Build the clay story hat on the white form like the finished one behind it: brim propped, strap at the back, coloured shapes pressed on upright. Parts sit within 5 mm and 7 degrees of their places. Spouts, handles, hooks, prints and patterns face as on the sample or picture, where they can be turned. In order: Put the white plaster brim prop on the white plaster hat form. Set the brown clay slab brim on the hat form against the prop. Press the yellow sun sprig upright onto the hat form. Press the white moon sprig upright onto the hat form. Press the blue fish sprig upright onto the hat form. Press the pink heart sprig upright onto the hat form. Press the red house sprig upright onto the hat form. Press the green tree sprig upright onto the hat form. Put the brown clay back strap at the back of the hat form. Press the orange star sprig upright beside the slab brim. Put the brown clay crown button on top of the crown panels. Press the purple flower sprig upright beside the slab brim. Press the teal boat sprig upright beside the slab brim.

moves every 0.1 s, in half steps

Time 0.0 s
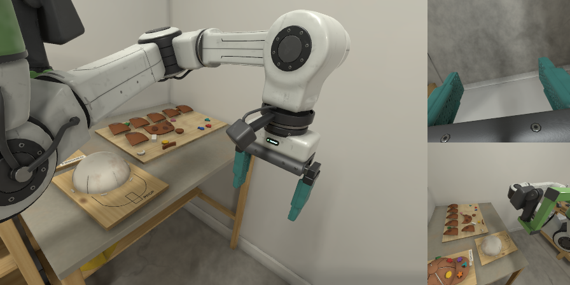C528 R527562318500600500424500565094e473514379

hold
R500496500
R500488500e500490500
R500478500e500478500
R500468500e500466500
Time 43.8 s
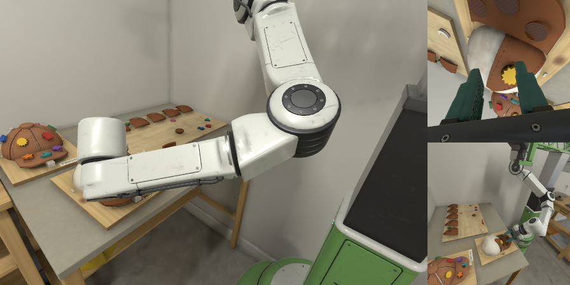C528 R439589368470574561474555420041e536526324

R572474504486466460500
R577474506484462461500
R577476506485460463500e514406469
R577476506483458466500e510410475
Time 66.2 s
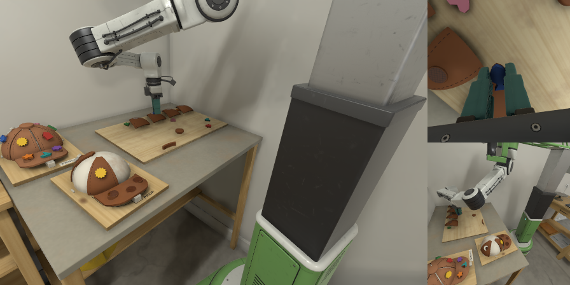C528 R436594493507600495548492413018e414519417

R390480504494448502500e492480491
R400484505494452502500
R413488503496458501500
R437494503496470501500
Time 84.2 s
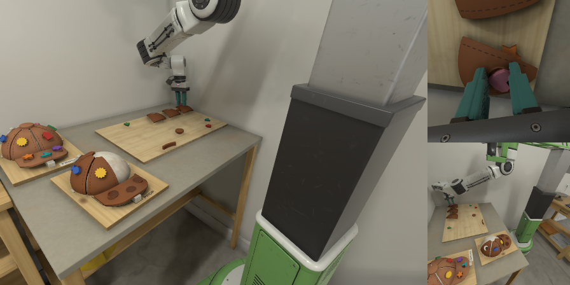C528 R461602553509599492409511540027e440524478

R500462500
R500468500e488480501
R500482500
hold
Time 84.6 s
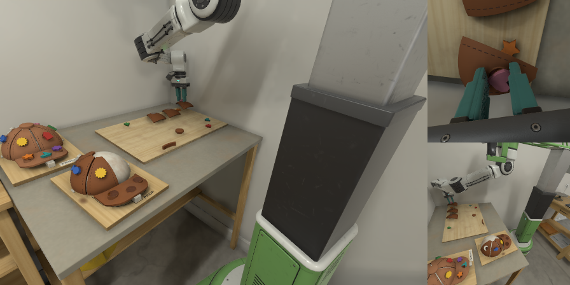C528 R461596553509599492409511540027e438521478

hold
hold
R497488492
R495478482499498498500
R488464460494494499500
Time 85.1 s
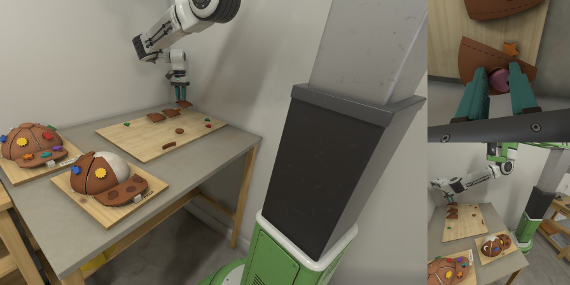C528 R461595552509599493409511540027e436521477

R482456437489490498500
R475454416486476497500
R469458400482462498500e449498428
R467466390477452501500e452500421
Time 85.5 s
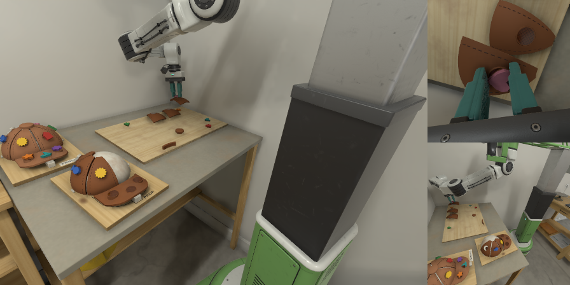C528 R457586538512598487405515527027e427520464

R466474388476444504500e460506419
R465482386476440507500e468512413
R465486386474440508500e467498414
R467492385472442509500e464480418
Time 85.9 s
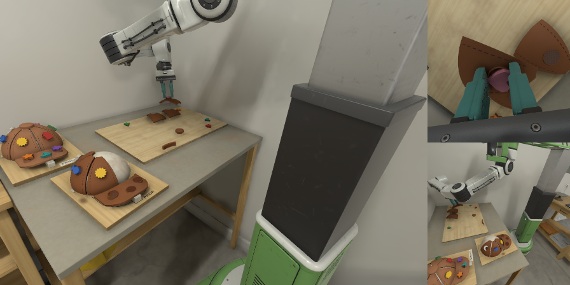C528 R448581512516596475403511480027e419521446

R465494384473442511500e463466416
R464494385472442512500e469466415
R465496386473442513500e474462419
R465500386471442514500e480468417
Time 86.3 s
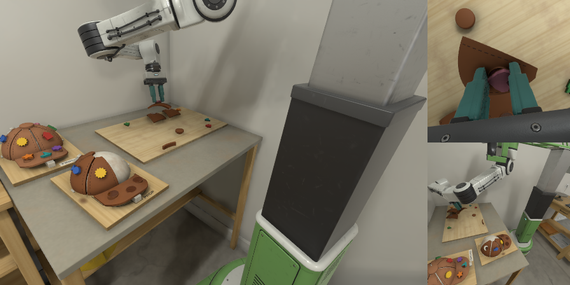C528 R441580488521591465419496441027e412514429

R465502386471444517500e484464419
R465504386469446518500e488460424
R465502386470446520500e494466422
R465504386470446520500e502478420
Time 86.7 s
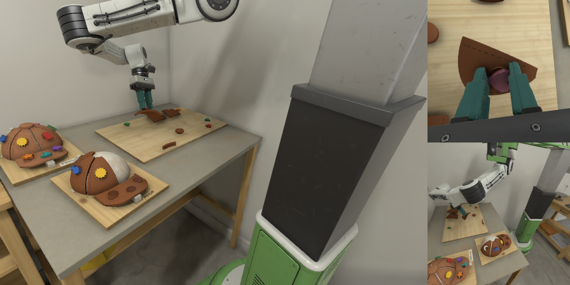C528 R434581464525586456451472418027e410507412

R465504386470448523500
R463506387468450524500
R464506389469452526500
R466506388467452527500
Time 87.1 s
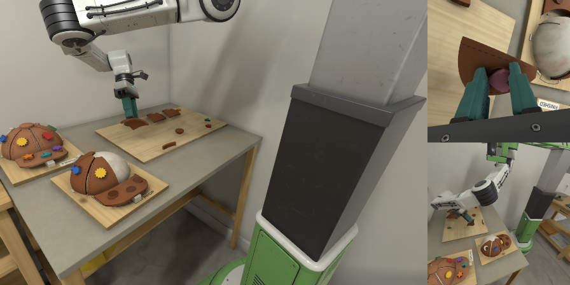C528 R426583440529580447489448415027e412504395

R466506388467452527500e515478440
R464506389467454529500
R464504392467456529500
R469502400470460527500
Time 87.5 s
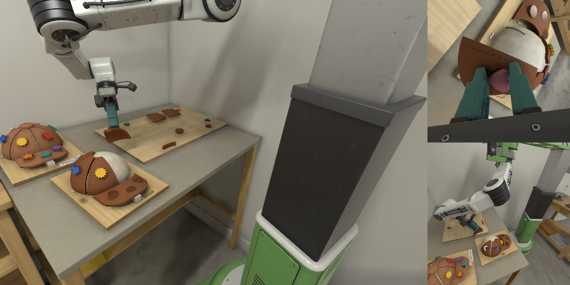C528 R419584417533572439529431433027e416500383

R474502414473466525500
R480500438482478519500
R487500463487488513500
R495498482493494504500
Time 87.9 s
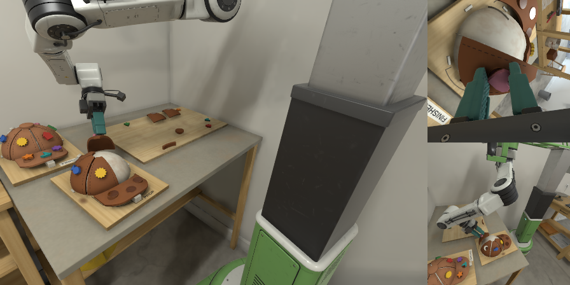C528 R415584403534568435550429451027e418498377

hold
R500498500500500500500
hold
hold
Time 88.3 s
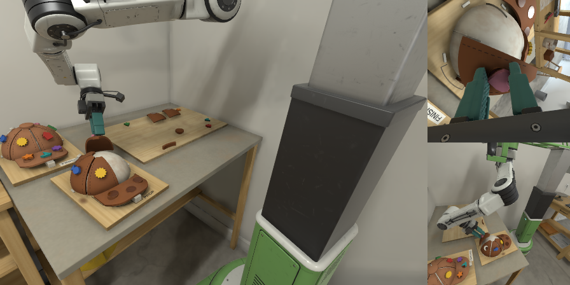C528 R414584402534568435550428452027e419498377

hold
R501508502
R501520502
R501532502501502502500e498514508
R500536500e500516507
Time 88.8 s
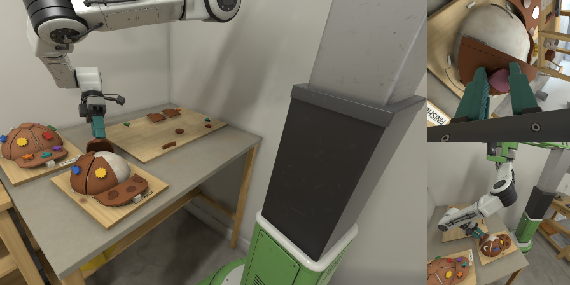C528 R414588402534568435550429452027e418500378

R504534495e502516503
R506526491
R503518491
R501510494
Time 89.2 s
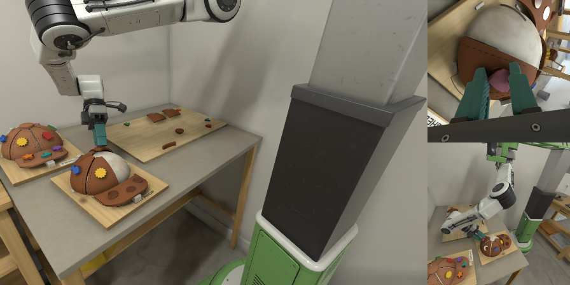C528 R415594401533568435551429451027e419503378

R502508499
R501508502
hold
hold
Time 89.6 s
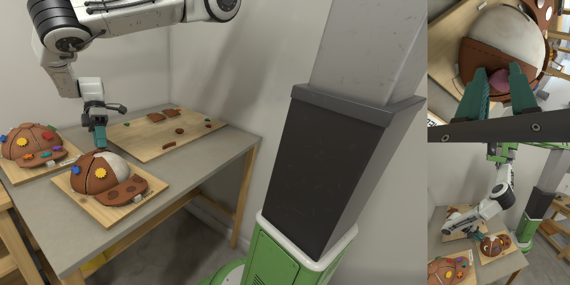C528 R415595401533568434551429452027e419504379

hold
R500502500503500501512
hold
hold
hold
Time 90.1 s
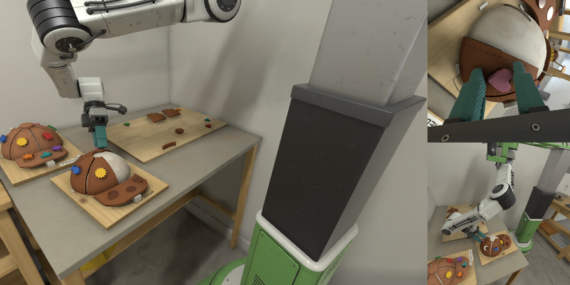C528 R415596401533568435551429451039e419505378

hold
hold
R498494504
R495488511
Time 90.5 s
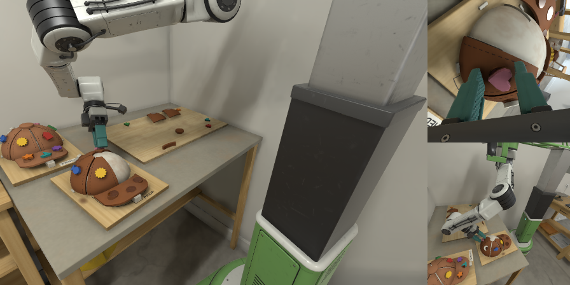C528 R415595401533569435551429451039e419504378

R493480514501498502500
R495474511504496507500
R496472505509492513500
R499474503516486521500
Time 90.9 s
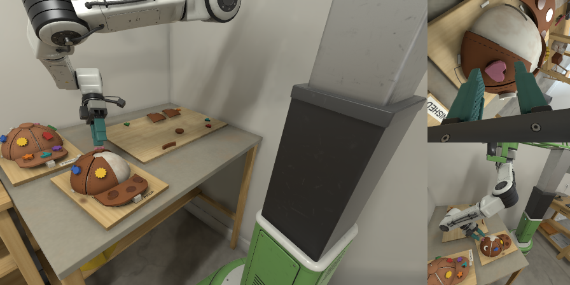C528 R414590403531574440557435450039e419501376

R499476503521482527500
R498476501524478532500
R499474503526476531500e548470427
R499474503529474529500e553474431
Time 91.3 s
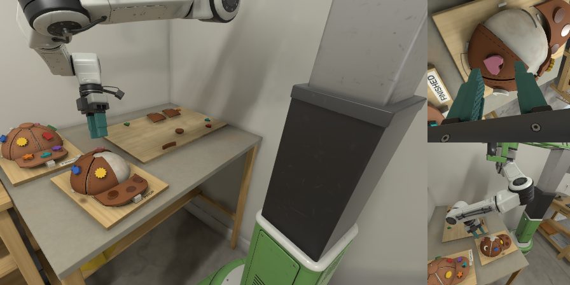C528 R414586404522587456575456451039e428495362

R499476503527476525500
R498478501524478522500
R500482500518482517500
R500488500512488511500
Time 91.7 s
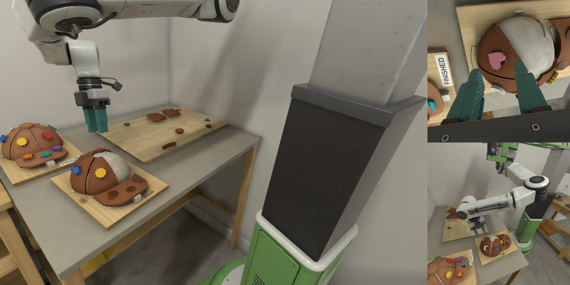C528 R413581404512596476589478459039e438492350

R500494500509494506500
hold
hold
hold
hold
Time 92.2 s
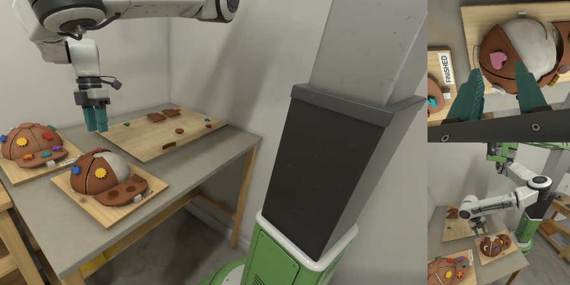C528 R413580404511597479590481460039e441492348

B495495500
B486486500
B477478500
B470472499
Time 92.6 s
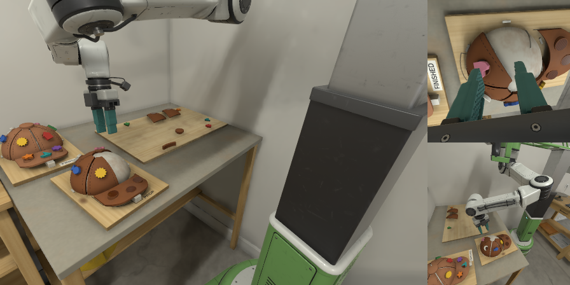C528 R423580402511597479590481460039e449493347

B467468499
B467468499
B470471500
B476478500
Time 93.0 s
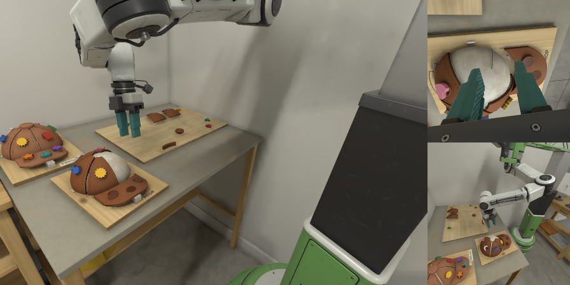C528 R442580399511597479590481460039e468493344

B485486500
hold
hold
hold
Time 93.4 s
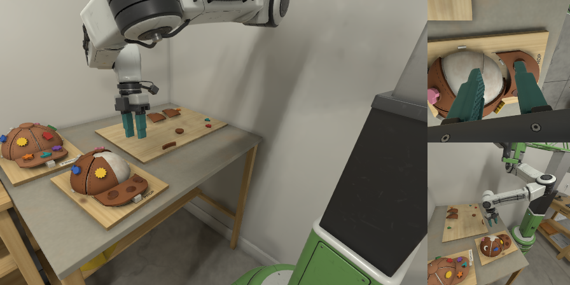C528 R445580399511597479590481460039e473492343

hold
hold
hold
R507498510500500500503
R513496523500504500500
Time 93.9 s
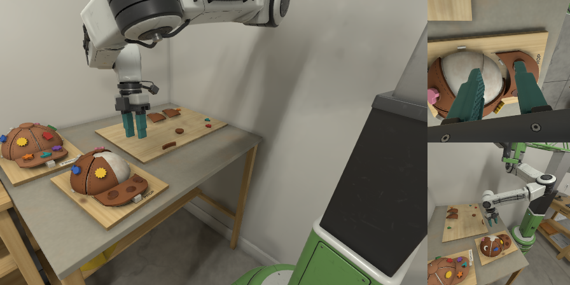C528 R446580400511597479590481460039e473493343

R523496545503512498500
R535498563506518498500
R545506581508526497500
R550512592509530496500e456524549
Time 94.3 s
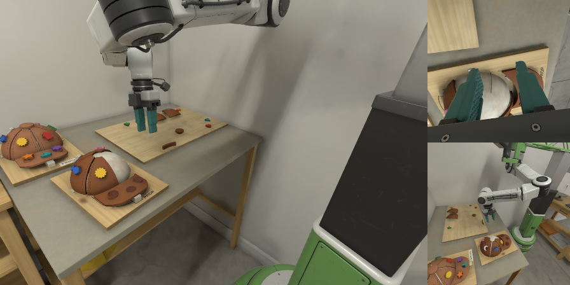C528 R453580412510598481583482448042e468496348

R553516597509534496500
R556516597511534498500
R558518596509534499500
R555520596509534499500
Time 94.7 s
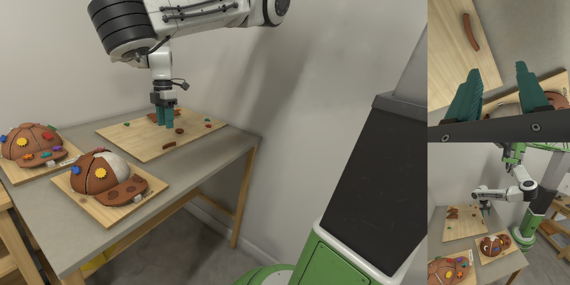C528 R464584432507599485568484428042e458503361

R555522596508534497500e457540589
R555522596508534497500e460536594
R555522596509534499500e468538599
R555520596509534499500e474538602
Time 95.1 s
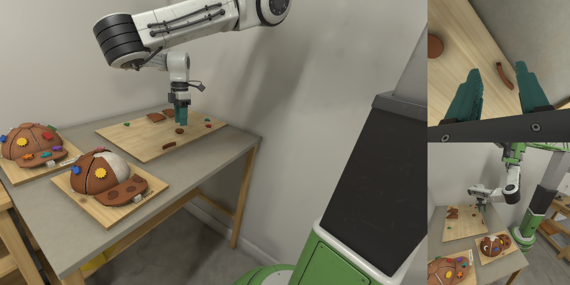C528 R474588450506599488550487414042e450512382

R554520594510534501500e482538606
R554522594508534502500e486534608
R555522596508534502500e493532611
R555520596507534500500e501528613
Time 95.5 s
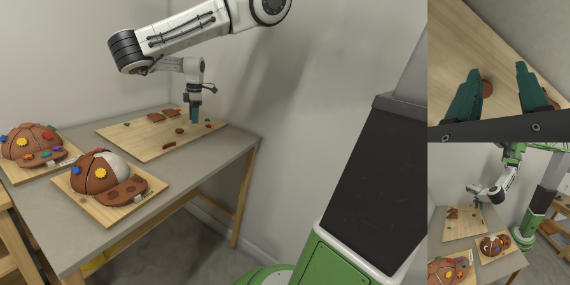C528 R487593473503600494524493403042e447519405

R555518596507534500500e507524611
R554516594508534502500e513520609
R550512585507530503500e517516597
R541508571507524503500e519508581
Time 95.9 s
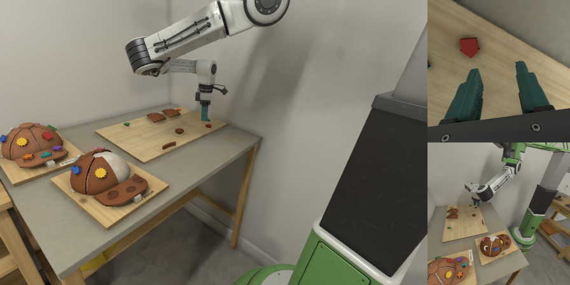C528 R498597492501600498500498400042e449523428

R530504552506518501500
R520502533503510501500
R507500514
R501500504500502500500
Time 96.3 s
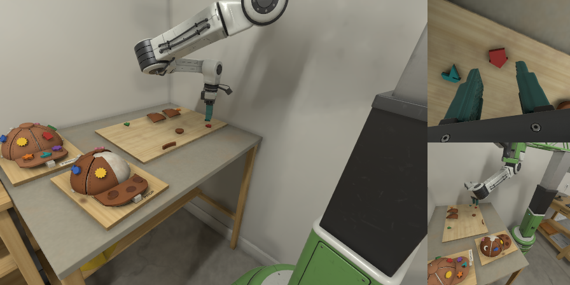C528 R502598500500600500492500400042e452524436

hold
R500498500
hold
hold
R502512499
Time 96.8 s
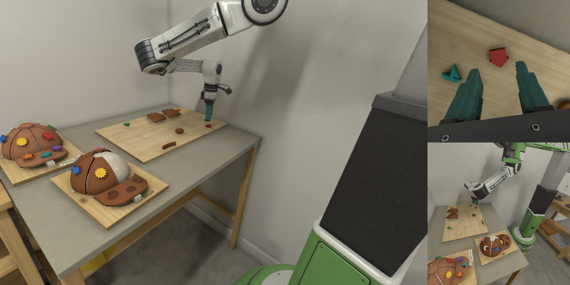C528 R502598500500600500491500400042e451524437

R502528499
R502542499502502499500
R499550498
R499546498e509516499
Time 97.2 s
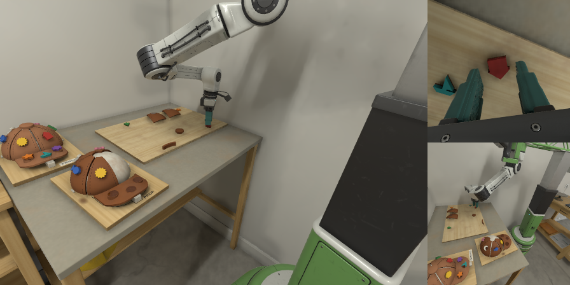C528 R502607500501600500490500400042e453528435

R500534500501500502500
R502516499
R502504499
hold
R500500500500500500460
R500500500500500500460
R500500500500500500460
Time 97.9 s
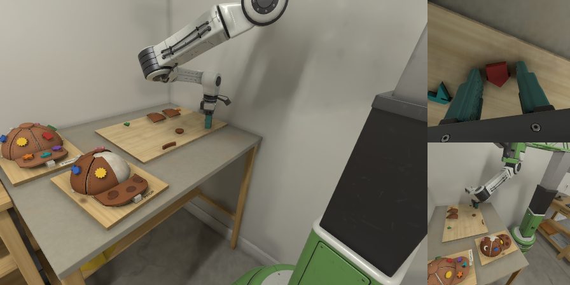C528 R502610500500600501490501400042e454529436

hold
hold
R500498500500500500465
hold
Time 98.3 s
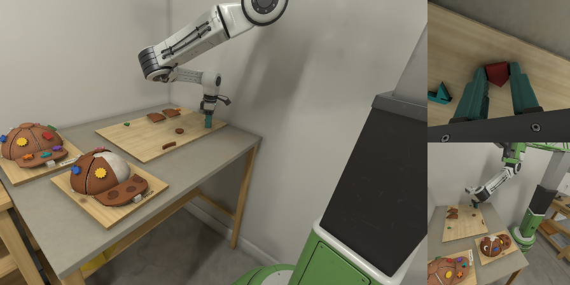C528 R502610500500600501490501400029e454529436

hold
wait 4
R491496501
R479490505500502500500
R458482509499506498500
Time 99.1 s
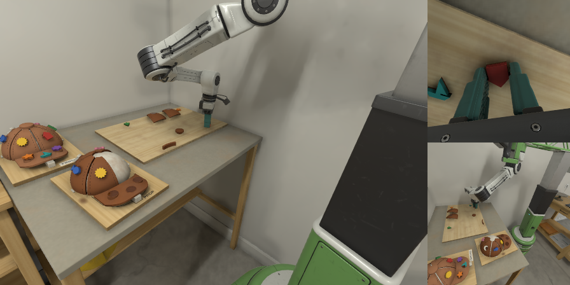C528 R500609500500600501490501401028e454528435

R438476512498512497500
R416472515498518497500
R406470518498522497500
R400468519498522497500e477456491
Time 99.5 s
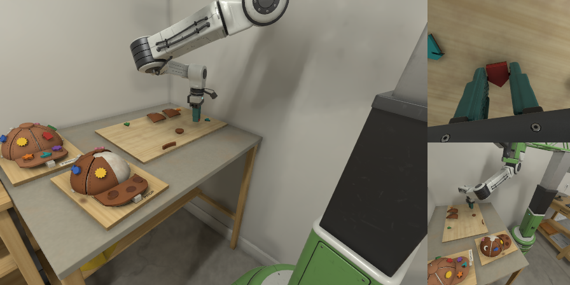C528 R484604503502600499478499402028e449522432

R400470519498522497500e479458495
R397472519499524496500e484466498
R397474519498524494500e488472501
R397474519499524496500
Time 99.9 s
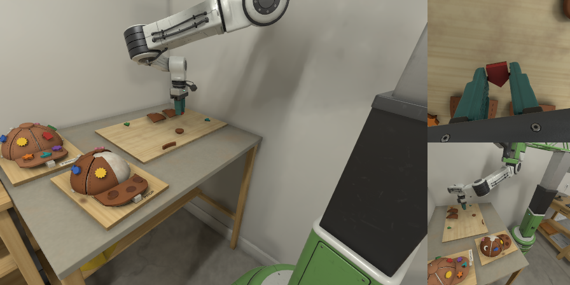C528 R463598507506600497462499408028e446514432

R398476520498524497500
R397478519498522497500
R400480519499522496500
R410484517499522496500
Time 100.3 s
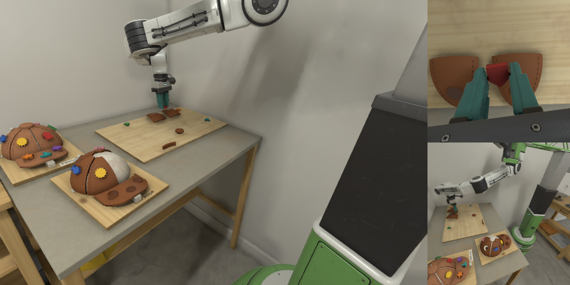C528 R441593511509599495447500415028e445511436

R424488515501518497500
R446494510500512500500
R466496506500508500500
R485498503
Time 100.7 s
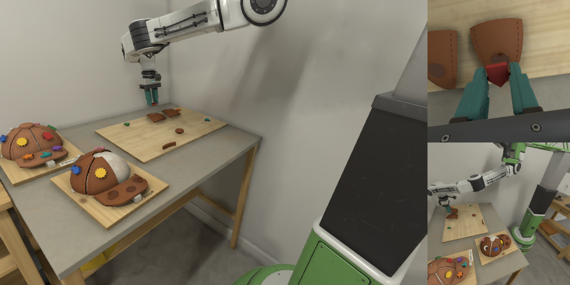C528 R429592514510599494440501420028e447510442

hold
hold
R502512499
R502526499e504508507
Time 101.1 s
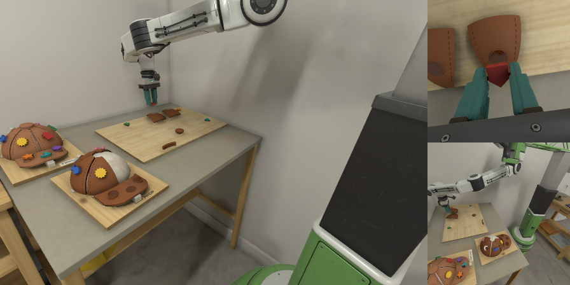C528 R428592514510599493439501421028e447510443

R505540497500502500500e508516509
R504546495e512522507
R505544497e511522505
R503532498
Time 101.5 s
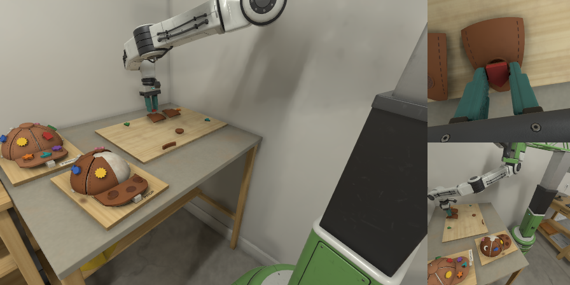C528 R429601513510599493438501421028e449514444

R503522498
R503518498
R503522498
R503526498
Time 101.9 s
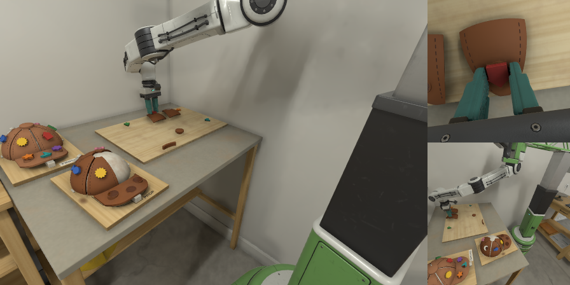C528 R429603513510599493438501421028e450515445

R503518498
R503506498
R502490499
R502472499
